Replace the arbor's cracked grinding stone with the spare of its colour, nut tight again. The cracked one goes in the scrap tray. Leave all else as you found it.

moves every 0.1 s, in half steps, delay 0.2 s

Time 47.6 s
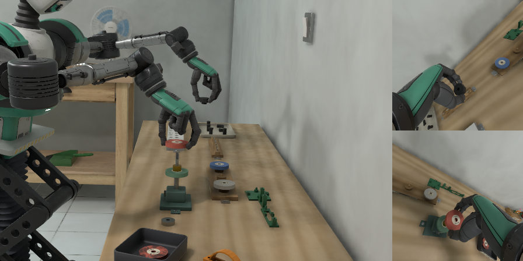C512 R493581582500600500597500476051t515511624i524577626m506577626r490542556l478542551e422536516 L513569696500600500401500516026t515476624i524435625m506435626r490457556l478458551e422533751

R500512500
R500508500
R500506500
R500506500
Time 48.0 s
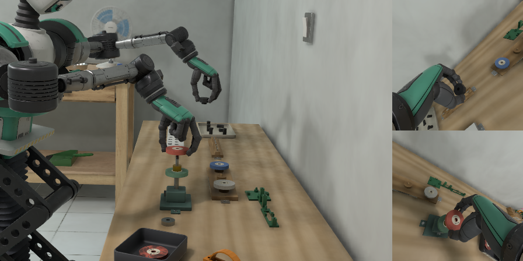C512 R493584582500600500597500476051t515511624i524577626m506577626r490542556l478542551e422538515 L513569696500600500401500516026t515476624i524435625m506435626r490457556l478458551e422533751

R500504500
R498502501
hold
hold
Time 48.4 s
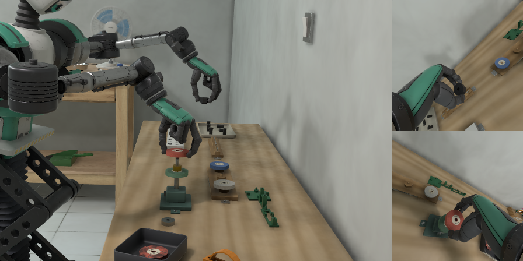C512 R493585582500600500597500476051t515511624i524577626m506577626r490542556l478542551e422538515 L513569696500600500401500516026t515476624i524435625m506435626r490457556l478458551e422533751

R500500500
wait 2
R500506500
R500514500
R499522498
R499526498
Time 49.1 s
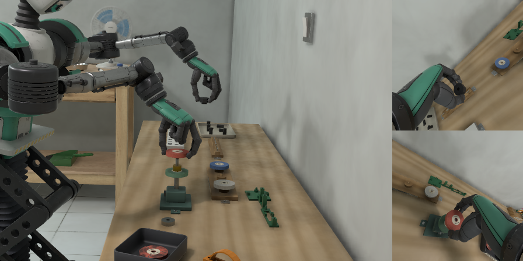C512 R493586582500600500597500476051t515511624i524577626m506577626r490542556l478542551e422538516 L513569696500600500401500516026t515476624i524435625m506435626r490457556l478458551e422533751

R500524500
R500518500
hold
hold
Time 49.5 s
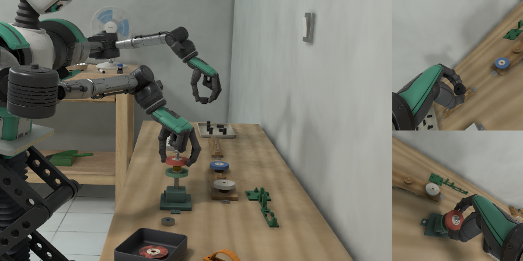C512 R493591582500600500597500475051t515511624i524577626m506577626r490542556l478542551e422540516 L513569696500600500401500516026t515476624i524435625m506435626r490457556l478458551e422533751

hold
Rt500514499i499494499m500493498
R500498500t500505500i500498500m500497500
R500496500t500499500i500501500m500501500
Rt500499500i500501500
R500496500t500499500i500502500m500502500
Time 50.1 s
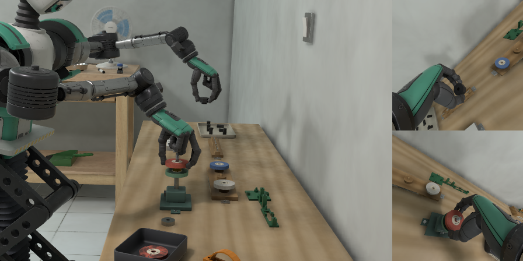C512 R493592582500600500597500476052t515510625i524577626m506577626r490542556l478542551e422541516 L513569696500600500401500516026t515476624i524435625m506435626r490457556l478458551e422533751

R500492500t500498500i500502500m500502500
R498476501t500495500i500507500m500507500r500499501l500499501
R497458500t500492500i500511500m500511500r500497503l500499504
R498440494t500496500i500508500m500509500r500498506l500499503
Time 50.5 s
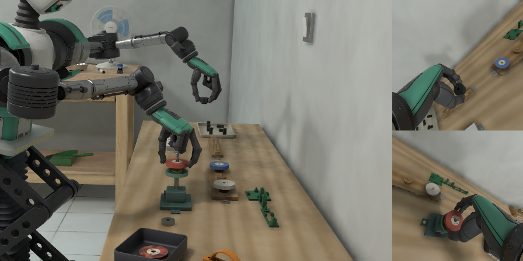C512 R493591582500600500597500476057t515508625i524580626m506580626r490542556l478542551e422540516 L513569696500600500401500516026t515476624i524435625m506435626r490457556l478458551e422533751

R498432484t500500499m500504499l501499506
R494444455t500502500r500500503l501499504
R491468424r500500502l501499504
R490504410r500500502
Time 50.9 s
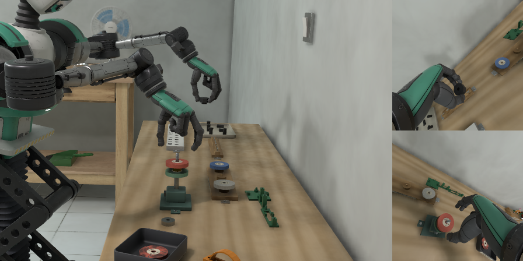C512 R493578580500600500597500476071t515504624i524589626m506589626r490540562l478540557e421536515 L513569696500600500401500516026t515476624i524435625m506435626r490457556l478458551e422533751

R490534410r500500502
R490560423r500500502
R492574436
R495582446
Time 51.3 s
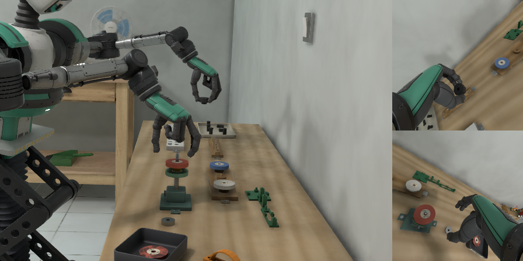C512 R491581561500600500597500475070t515504625i524589626m506589625r490540565l479539559e408536507 L513569695500600500401500516026t515476624i524435625m506435626r490457556l478458551e422533751

R495582454
R496574468499500498500
R497566482
R501550494
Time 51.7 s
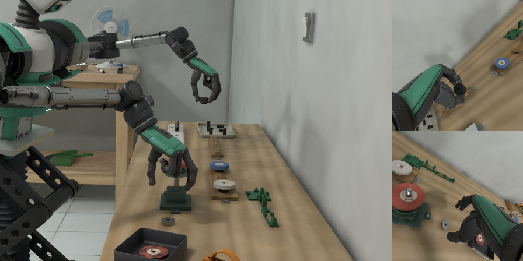C512 R489598550499600500597501476070t515504625i524589626m506589625r490540566l479539560e398540504 L513569696500600500401500516026t515476624i524435625m506435626r490457556l478458551e422533751

R500534500
R500518500
R500506500
hold
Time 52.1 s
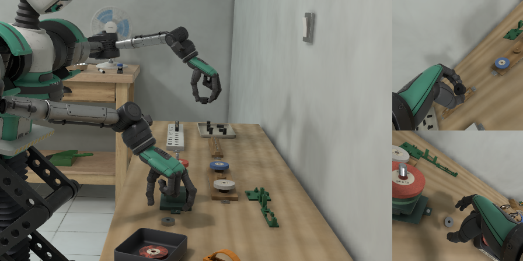C512 R489608549500600500597500476070t515504625i524589626m506589625r490540566l479539560e398543504 L513569696500600500401500516026t515476624i524435625m506435626r490457556l478458551e422533751

hold
hold
R500514500t500504500i500497500m500494500
R500528500t500510500i500491500m500489500
R497536500t500511500i500490500m500488500 Lt500481495m501510496
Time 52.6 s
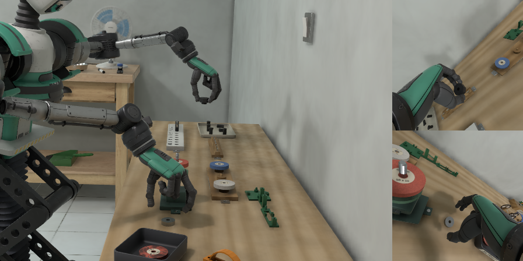C512 R489609549500600500597500476070t515504625i524589626m506589625r490540566l479539560e398543504 L513569696500600500401500516026t515476624i524435625m506435626r490457556l478458551e422533751

R499534498t500509500i500491500m500495500
R498528501t500503500m500497500e507502502
R498520501t500502500
Rt500502499i499497499m500497499
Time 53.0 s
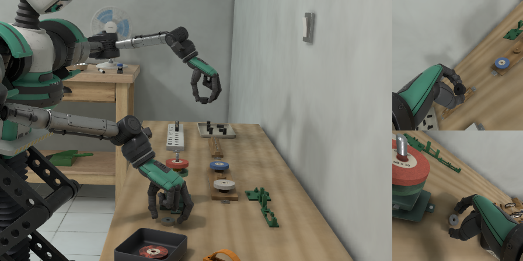C512 R489616549500600500597500476047t515516625i524578626m506578625r490540566l479539560e398545504 L513569696500600500401500516026t514476624i524436625m507434626r490457556l478458551e422533751

Rt501510499i499494499m500494499r500501498l500500498
Rt501502500i500500499m500500501r500500501l501500500
Ri500502500m500502500r500500501l500500501
Rt501502500i500498500m500498500l500500501 Lt503481495m499510496
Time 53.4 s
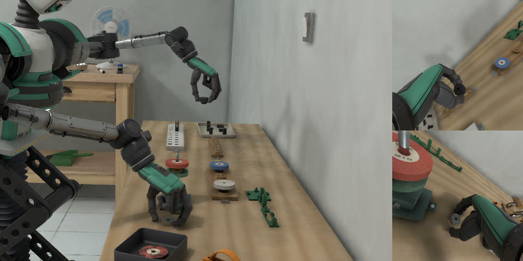C512 R489618549500600500597500476039t514518624i523573625m506573625r490540565l479539559e399545504 L513569696500600500401500516026t514476624i524436625m507434626r490457556l478458551e422533751

Rt500505500m500495500
hold
Ri500496500m500495500
Rt501505500m500495500
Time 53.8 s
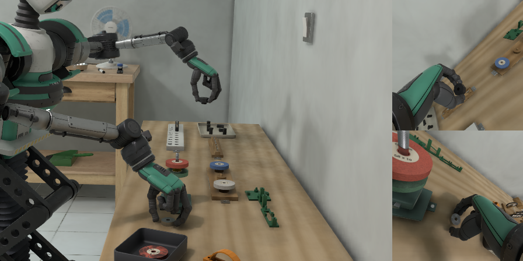C512 R489617549500600500597500476038t514519624i523571625m506571625r490540566l479539560e399545504 L513569696500600500401500516026t515476624i524435625m507434626r490457556l478458551e422534751

Rt501505500i500497500m500495500
Rt500506500i500497500m500495500
Rt500506500i500497501m500495500
Rt500507500i500497501m500499500
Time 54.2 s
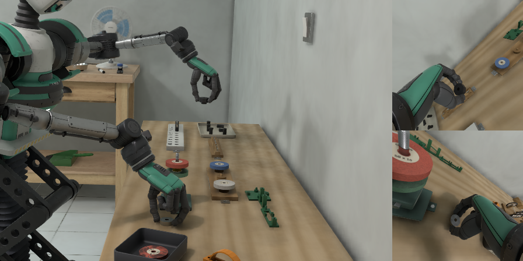C512 R489617549500600500597500476030t515521625i523568625m506565625r490540566l479539560e399545504 L513569696500600500401500516026t515476624i524435625m507434626r490457556l478458551e422534751

R500506497t500502499i500495500
Ri500493499
Rt501509499i500497499m500496499
Rt501520496i499494498m500492497r500501498l500500498
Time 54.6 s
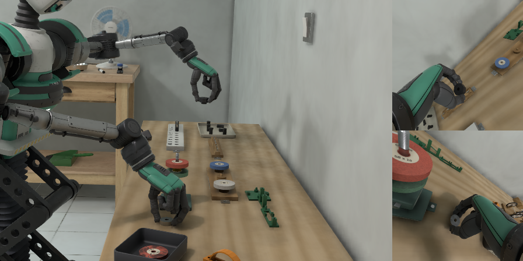C512 R489617549500600500597500476027t515522625i524564626m506564626r490540566l479539560e399545504 L513569696500600500401500516026t515476624i524435625m507434626r490457556l478458551e422534751

Rt503529492i498490497m500489496r500500497l501500497
R500504497t503531490i498488496m499488495r500500497
R502492499r500500497l501501497
R502478499i498487495r500500497
